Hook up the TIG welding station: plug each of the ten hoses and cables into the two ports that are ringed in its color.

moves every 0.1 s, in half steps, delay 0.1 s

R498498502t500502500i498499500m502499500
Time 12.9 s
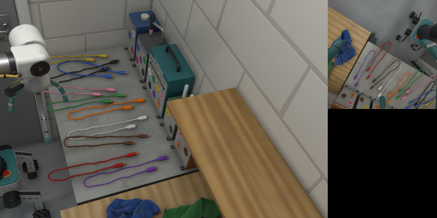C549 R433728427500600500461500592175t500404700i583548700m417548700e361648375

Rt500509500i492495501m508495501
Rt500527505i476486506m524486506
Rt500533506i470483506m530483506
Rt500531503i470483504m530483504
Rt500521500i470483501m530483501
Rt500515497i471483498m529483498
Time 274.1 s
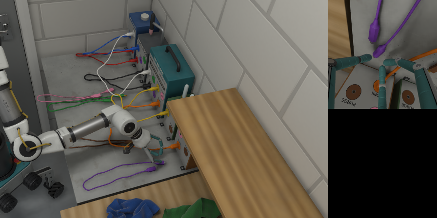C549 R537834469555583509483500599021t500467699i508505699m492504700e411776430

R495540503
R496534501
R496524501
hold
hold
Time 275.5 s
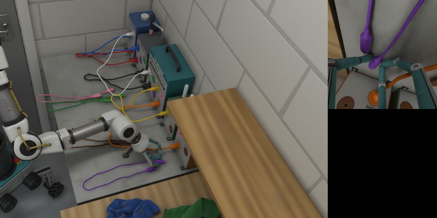C549 R537842470555583510483500599015t500470699i504502700m494502700e410777432

R502496492499494498500t500505500
Rt500501500
R499492498t500512496i483491492m518491491
R496484499500498500500t500525491i469482482m533482481
R498472501t500529490i463479477m538479477
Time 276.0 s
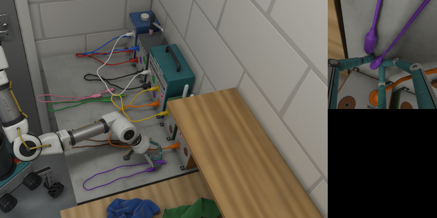C549 R538842468555583511480500598011t500474699i504502700m495502700e410776431

R496460501t500522493i469483482m531483482
R498460501
R498470501
hold
hold
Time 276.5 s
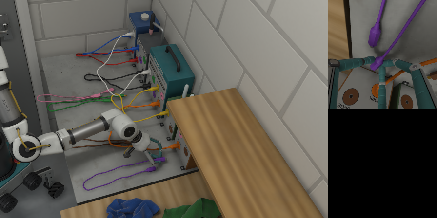C549 R537836468555583511479500598008t500476698i503502700m496502700e411775429

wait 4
R498496499
R498494499
hold
hold
hold
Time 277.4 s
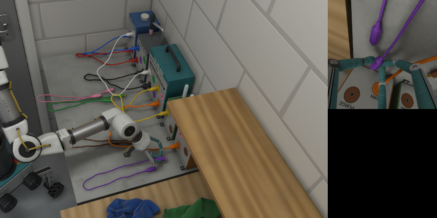C549 R538835468555583511479500598008t500476698i503502700m496502700e411774428

R493474508499500498500
R488450517498498493500
R481416534498496487500e489502495
R475392547496494484500
R471374556495494482500
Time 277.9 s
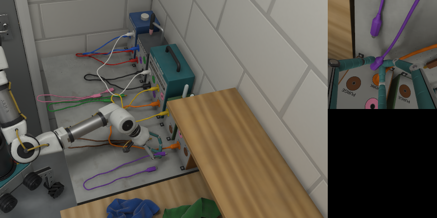C549 R536827471558581511478502598008t500476698i503502700m496502700e410774427

R469366560496494480500
R469364562494494479500
R468364564496494478500e508496500
R465364567494494477500e515496505
R464368571494494477500e520496508
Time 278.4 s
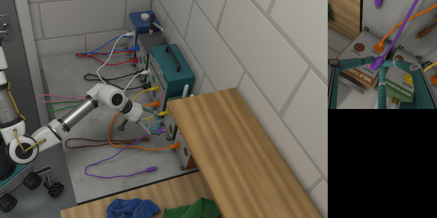C549 R532801483568573511475509596008t500476698i503502700m496502700e409774426

R458380583492492479500e529494513
R452394596491490481500
R444416610484488485500
R440436624479486487500
R436462631474484490500
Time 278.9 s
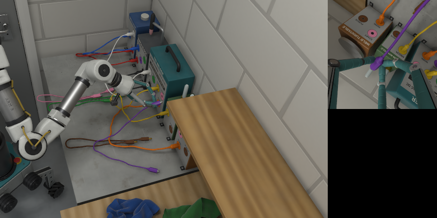C549 R523779501576564510471519594008t500476698i503502700m496502700e415772429

R434484635471484491500
R439510634469484493500e568492573
R443534633470486495500
R454560626476492503500
R465582617483498509500
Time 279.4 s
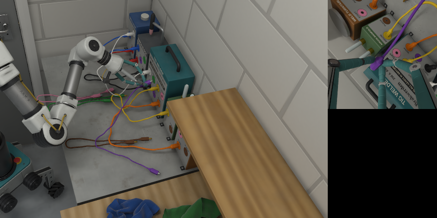C549 R512779527579561505464539585008t500476698i503502700m496502700e430770442

R480602602490502514500
R490616589491504516500
R497624579493506515500
R501628573493506515500t500523493i467481481m533482481
R501632571493508515500t500527491i464479478m536479478
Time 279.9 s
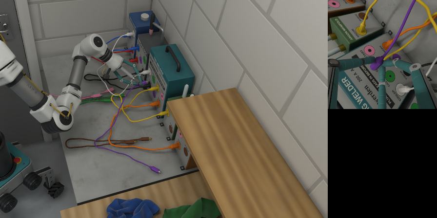C549 R509802546573568498462543582008t500476698i503502700m496502700e432777463

R505630568495508515500t500530489i460477474m540477474
R512620558495506515500t500531488i459476472m542476472
R522602544495506515500
R535572521496504513500
R543542503497504510500t500531489
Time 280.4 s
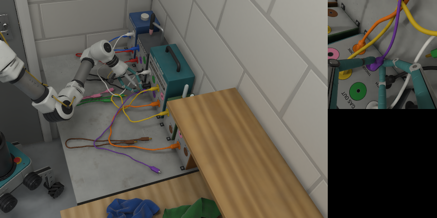C549 R512826557565575491462542582007t500477697i503502700m497502700e429781479

R533518493498502506500
Rt500524493i466481480m534481480
Rt500521494i470482483m530482483
R501496498
hold
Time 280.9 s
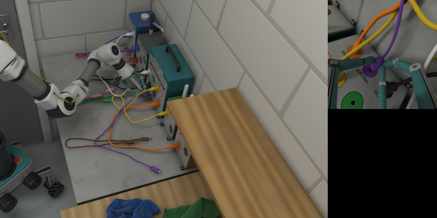C549 R517831557562577489462542582008t500476698i503502700m496502700e431779483

hold
hold
R506496502
R511498503
R517498505t500523493i467481481m533481481
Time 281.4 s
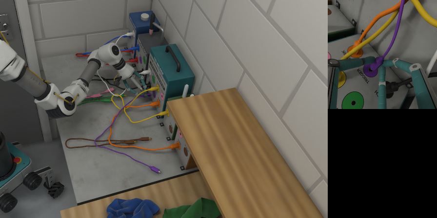C549 R518830557563577489462542583008t500476698i503502700m496502700e431779483

R517498505t500527491i464479478m536479478
R515496507t500525492i465480479m535480479
R511496505t500523493i468481481m533481481
R508498502t500526491i464479478m536479478
Rt500530489i460477474m539477474
